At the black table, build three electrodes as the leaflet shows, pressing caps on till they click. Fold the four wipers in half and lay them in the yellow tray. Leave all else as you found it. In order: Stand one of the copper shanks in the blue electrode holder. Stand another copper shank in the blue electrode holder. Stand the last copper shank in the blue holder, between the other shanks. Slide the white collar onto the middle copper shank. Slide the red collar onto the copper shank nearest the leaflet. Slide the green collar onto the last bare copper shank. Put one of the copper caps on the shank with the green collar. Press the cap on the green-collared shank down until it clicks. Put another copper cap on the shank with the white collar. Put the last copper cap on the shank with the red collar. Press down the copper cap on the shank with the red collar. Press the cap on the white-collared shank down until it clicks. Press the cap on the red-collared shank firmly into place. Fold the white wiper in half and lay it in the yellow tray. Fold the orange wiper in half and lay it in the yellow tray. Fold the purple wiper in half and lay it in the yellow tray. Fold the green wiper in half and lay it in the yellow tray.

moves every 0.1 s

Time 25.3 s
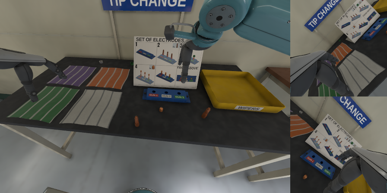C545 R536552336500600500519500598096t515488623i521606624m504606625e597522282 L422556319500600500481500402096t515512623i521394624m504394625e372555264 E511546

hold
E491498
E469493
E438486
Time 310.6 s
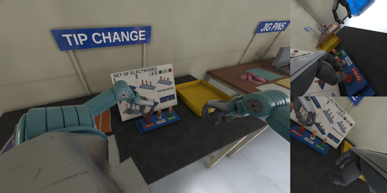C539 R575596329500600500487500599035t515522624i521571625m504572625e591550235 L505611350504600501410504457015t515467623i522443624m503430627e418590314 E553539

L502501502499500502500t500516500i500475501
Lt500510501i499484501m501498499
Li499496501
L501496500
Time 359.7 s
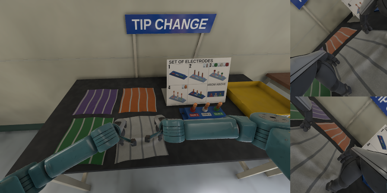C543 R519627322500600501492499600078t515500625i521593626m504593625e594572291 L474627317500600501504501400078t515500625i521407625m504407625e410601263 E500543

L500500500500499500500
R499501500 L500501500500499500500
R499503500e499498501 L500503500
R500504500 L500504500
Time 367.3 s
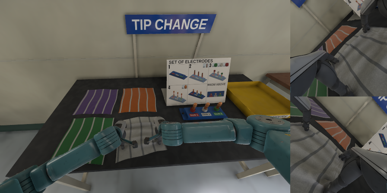C543 R519631323500600503494497600096t515489623i521606624m504607625e594574291 L474631317500600502506502400096t515512623i521398626m504393625e411602261 E500543

Rm500493501 Lm500507502
Rm500493501 L500503500t500496501
R500504500498500500500 L500503500498500500500m500508502
Rm500493501
hold
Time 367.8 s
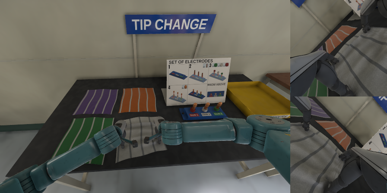C543 R519631323500600502493498600096t515490624i521606624m504606625e593574291 L474631317500600502506502400096t515510624i521398626m504394626e411602262 E500543

Lt500499500
R501504498
Lm500506501
Rt500502500m501494502 Lt500500499
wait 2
Rt500501500 Lt500502501
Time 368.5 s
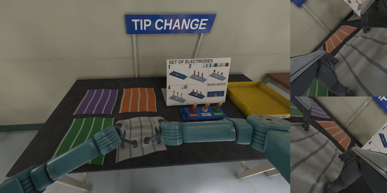C543 R519631323500600502494498600096t515491623i521606624m504606625e594574291 L474631317500600502506502400096t515509623i521398626m504394626e411602262 E500543

hold
Lt500502500
Rt500500499 Lm500505501
Rt500501500
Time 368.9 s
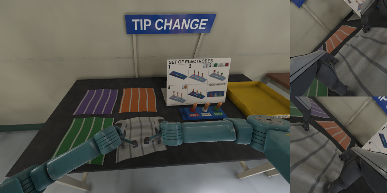C543 R519631323500600503494497600096t515491623i521606624m504606626e594574291 L474631317500600502506502400096t515511623i521398626m504394626e411602262 E500543

Lt500502500
Rt500499501
Rt500498500m500494501
Rt500497499 Lm500504500
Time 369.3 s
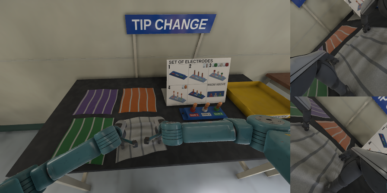C543 R519631323500600503494497600096t515491624i521606624m504606626e594574291 L474631317500600502506502400096t515513623i521398626m504394626e411602262 E500543

Lt500499500
R500502498t500497499m500495501 L500502498
R500499498 L500499498
R500495499 L500496499
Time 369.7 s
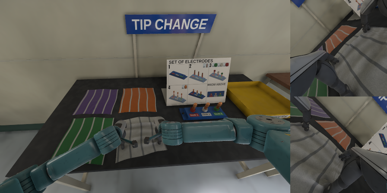C543 R519631323500600502494498600096t515488623i521606624m504606626e594574291 L474631317499600502506502400096t515512623i521398625m504394625e411602261 E500543

R501492499 L500492499
R501492500m500501499 L500492500m500499500e499497506
R500495500m500504499 L501495500m500497500
Rm500505499 L500498500m500496500
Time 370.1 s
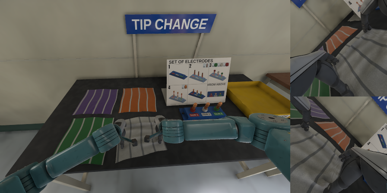C543 R519627322500600501493499600096t515488623i521606624m504603626e594572291 L474628317500600501506501400096t515512623i521398625m504396625e411601263 E500543

hold
R500500500
hold
hold
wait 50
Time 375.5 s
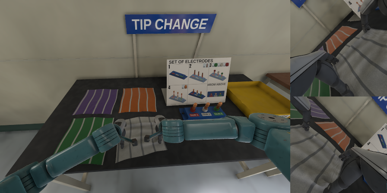C543 R519627322500600501493499600096t515488623i521606624m504606625e594572291 L474628317500600501506501400096t515512623i521396625m504394626e411601263 E500543

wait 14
Rt500502501i500499500 Lt500497501i500501500
R500497500501500500500t500513502i500494501m500494500 L500497501t500491502i500506501m500506500
R500494501t500518502i500489501m500488500 L500494501501500500500t500486502i500511501m500511500
R500493502i500490500m500488500e500494503 L500493502t500487501i500507499m500511500
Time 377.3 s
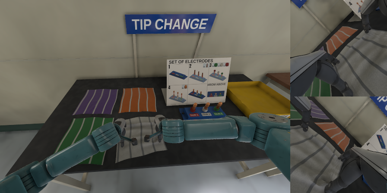C543 R519626322500600502494498600086t515498625i521598626m504600625e594572291 L474626317500600501506501400088t515505624i521404627m504399625e411601264 E500543

R500494503t500511500m500488500e500493503 L500494503m500511500
R500496504t500504500i500492499m500488500 L500496503i500505499m500512500
R500498504i500501500m500499500 L500498503t500498498i500503500m500510500
R500499503t500512499i500493500m500498499 L500500503i500505500m500505500
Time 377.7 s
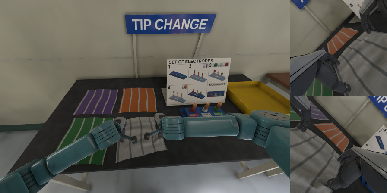C543 R519625324500600502493498600065t515508625i521589625m504587625e594570292 L474625318500600502506502400068t515496625i521411626m504414626e411600265 E500543

R500500502t500501500i500498500m500498500 L500500503t500497500i500504500m500502500
Rt500500499i500496500m500495500 Lt500496500i500504500
Rt500502500i500497500m500498500 Lt500496500i500502500m500502500
Rt500498500m500498500 L500501500t500482499i500510500m500507499
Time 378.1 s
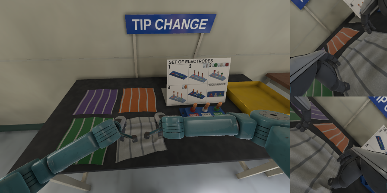C543 R519625324500600502493498600059t515511624i521586626m504585625e594570292 L474625319500600501506501400061t516491625i521415626m504416626e411600265 E500543

R500501500 Lt500498500i500501500m500501500
R500502500 L500502500t500502500m500499500
R500504500 L500503500
R500505500 L500505500m500498500
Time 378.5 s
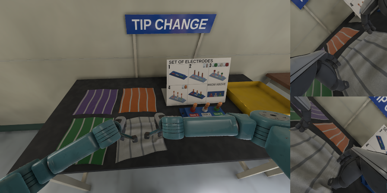C543 R519625324500600502494498600059t515510624i521584626m504584625e594570292 L474626319500600501506501400057t515489625i521417626m504417625e411600265 E500543

R500505500 L500506500
R500506500 L500506500
R500507500 L500507500
R500506500 L500506500
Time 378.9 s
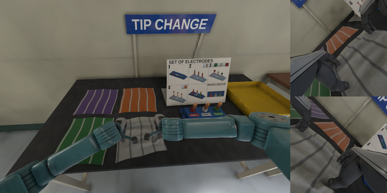C543 R519628324500600502494498600059t515510624i521584626m504584625e594572291 L474628319500600501506501400058t515490625i521416626m504416625e411601264 E500543

R500505500 L500505500
hold
hold
hold
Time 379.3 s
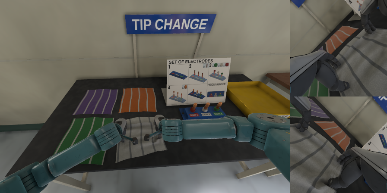C543 R519629324500600502493498600059t515510624i521584626m504584625e594572291 L474630319500600501506502400058t515490625i521416626m504416625e411601263 E500543

R500502500 L500502500
R500505500 L500504500
R500506500 L500505500
R500504500 L500504500
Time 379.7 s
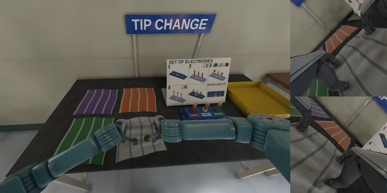C543 R519631325500600502494498600059t515509624i521584626m504584625e594573291 L474631319500600502506502400059t515490625i521416626m504416625e411601263 E500543

R500505500 L500504500
R500506500 L500505500
hold
Rt501501500
Lt500501500
hold
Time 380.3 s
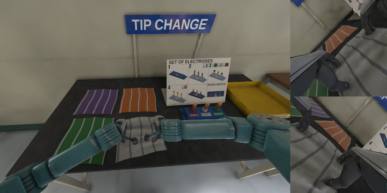C543 R519631325500600501494499600060t514509624i521584626m504584625e593573291 L474631319500600501506501400059t515490624i521417626m504416625e411601263 E500543

hold
R501505501t501506500i500495500m500495500 L500505501t500495500i500505500m500505500
R501505502501500500500 L500505502501500500500
R501505504 L500505503m500505500
R501505504t501501500i500495500m500495500 L499505504t501499500i500505500m500505500
R500505505i500495500m500495500 L499505505i500505500m500505500
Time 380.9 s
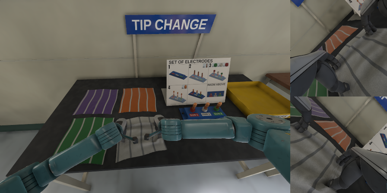C543 R519631326499600502493498600057t514506624i521578626m504579625e593573291 L474631321500600502506502400056t514493624i521422626m504422625e411601264 E500543

R500505505i500495500m500495500 L499505505t501499500i500506500m500505500
R501505505501500500500t501503501i500495500m500495500 L499505504t501498500i500506500m500505500
R501505505t501503501i500495500m500495500 L499505504i500506500m500505500
R501505505i500494500 L499505504i500506500m500505500
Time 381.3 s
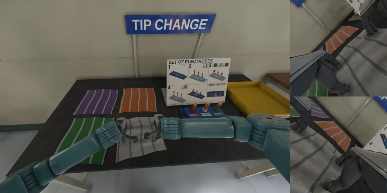C543 R518631327499600502493498600057t514502624i521573626m504574625e593573292 L474631322500600502506502400054t514497624i521428626m504427625e411601264 E500543

R501505504t501503500i500494500m500495500 L499505504t501496501i500506500m500505500
R501505504t501503500i500494500m500496500 L499505504i500506500m500505500
R501505505501500499500i500494499m500496500 L499505504501500500500t501496501i500507500m500505500
R501505504i500494499m500496500 L499505504t501497500i500507499m500505500
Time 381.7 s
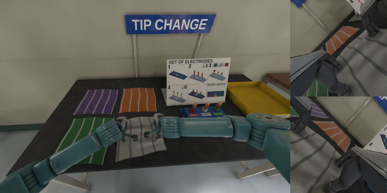C543 R518631329500600503493497600053t515499624i521567625m504568625e593573292 L474631323500600503506503400051t514500624i521434626m504434625e412601265 E500543

R501505504i500494500m500496501 L499505504t501498500i500507499m500505500
R501505505t500503500m500496500 L499505505i500508499m500505500
R500505506i500496500m500495500 L499505505m500505500
R501505505i500495500m500495500 L499505504i500506500m500505500
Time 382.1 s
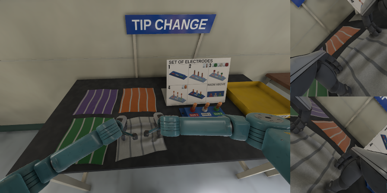C543 R518631330500600502493498600048t515499624i521560625m504563625e592573292 L474631325500600503506503400046t515501624i521440626m504440625e412601265 E500543

R501505505m500495500e500499501 L499505504i500506500m500505500
R501505505502500500500i500496500m500495500e499499501 L499505504i500506500m500505500
R501505505i500496500m500495500 L499505504i500507500m500505500
Rt500503500i500496500m500495500 Li500507499m500505500
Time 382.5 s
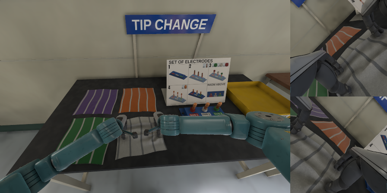C543 R518631331500600503493497600043t515498624i521554625m504557625e592572293 L473631326500600503506503400039t515500624i521447626m504445625e412600266 E500543

Ri500496500m500495500 Li500507499m500505500
Ri500496500m500495500 Li500506498m500505500
Rt500503501i500496500m500499500 Lt500489501i500505498m500503499
Ri501495499 Lt501472499i498514494m500508496
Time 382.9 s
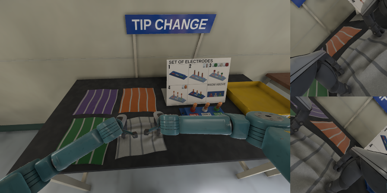C543 R518631332500600504493496600040t515497624i521550626m504554625e592572293 L473631326500600503506503400032t515499624i521454624m504448625e412600266 E500543

Rt500511501i500496498m500497498 Lt503456493i497522488m501513492
Rt501529499i499487493m500492496 Lt503452489i496522486m501513492
Rt502544495i497481489m501487494 Lt504454486i498513491m502512495
Rt503548492i497481488m501488494 Lt504462486m501507499
